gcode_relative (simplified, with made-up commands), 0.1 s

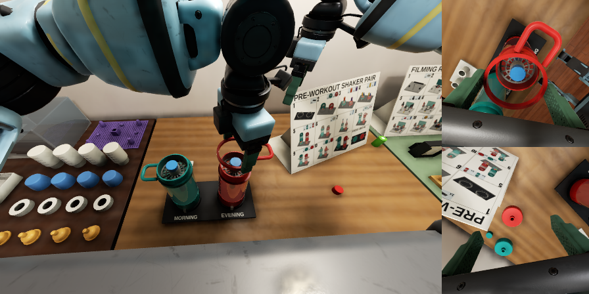R 537 -223 306, 0 0 -100, -82 57 0, 98. L 372 -50 265, 0 0 -100, -95 -30 0, 86. Base. Camera 176 -5 517, 63 -4 -77, -6 -100 0

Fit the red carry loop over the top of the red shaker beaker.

T2 G91 G1 X-1.0 Y-0.5 Z-4.6 A0.0 B-0.1 C-0.6 S76.8
